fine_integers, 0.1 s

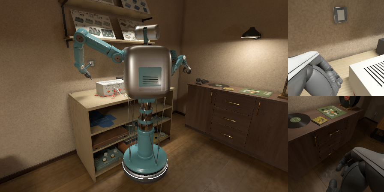R 493 -609 1028, 53 -4 -85, -57 -76 -31, 13, tips 17 27 106, 18 67 108, 7 43 74. L 314 520 1015, 30 -51 -81, -86 -51 0, 0, tips 21 -44 80, 17 -48 125, 6 -44 75. Base. Camera -1218 235 1276, 94 -17 -29, -17 -99 1
49332,-60917,102830,-27003,10118,-7919,1272,1736,2711,10607,1764,6653,10759,664,4314,7402,31411,51953,101468,23703,-13442,7753,0,2131,-4421,8021,1715,-4804,12458,569,-4367,7502,0,0,0

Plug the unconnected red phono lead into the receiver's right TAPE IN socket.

49334,-60897,102840,-27006,10118,-7921,1272,1730,2762,10610,1765,6660,10755,662,4379,7434,31651,51525,98362,23694,-13601,7700,0,2147,-4391,8033,1666,-4859,12496,567,-4364,7489,-7,-5,1
